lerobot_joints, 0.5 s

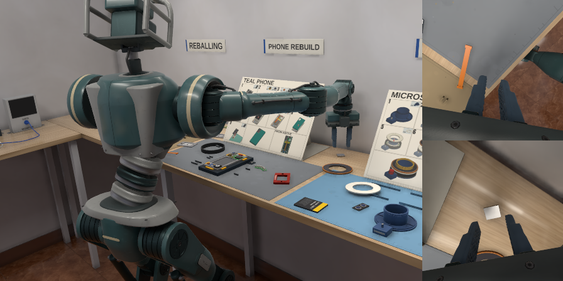R joints 85 52 -89 50 -90 86 153, 552 -491 870, 0 1 -100, 42 -91 -1, 39. L joints 90 50 -92 131 -91 89 -2, 330 163 905, 0 0 -100, -99 -13 0, 20. Torso joints 346. Base. Camera -909 -778 1380, 82 48 -31, 48 -88 -8
{"right_j1.pos": 84.5, "right_j2.pos": 52.2, "right_j3.pos": -88.7, "right_j4.pos": 49.9, "right_j5.pos": -89.9, "right_j6.pos": 85.7, "right_j7.pos": 152.9, "right_grip.pos": 35, "left_j1.pos": 89.8, "left_j2.pos": 50.4, "left_j3.pos": -91.7, "left_j4.pos": 131.2, "left_j5.pos": -91.3, "left_j6.pos": 88.8, "left_j7.pos": -1.9, "left_grip.pos": 18, "t1.pos": 346.3, "forward.pos": 0.0, "left.pos": 0.0, "turn_left.pos": 0.0}

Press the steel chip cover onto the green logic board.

{"right_j1.pos": 80.0, "right_j2.pos": 50.9, "right_j3.pos": -88.9, "right_j4.pos": 47.9, "right_j5.pos": -89.8, "right_j6.pos": 80.8, "right_j7.pos": 151.7, "right_grip.pos": 35, "left_j1.pos": 89.8, "left_j2.pos": 50.3, "left_j3.pos": -91.7, "left_j4.pos": 131.1, "left_j5.pos": -91.3, "left_j6.pos": 88.8, "left_j7.pos": -1.8, "left_grip.pos": 18, "t1.pos": 346.3, "forward.pos": 0.0, "left.pos": 0.0, "turn_left.pos": 0.0}
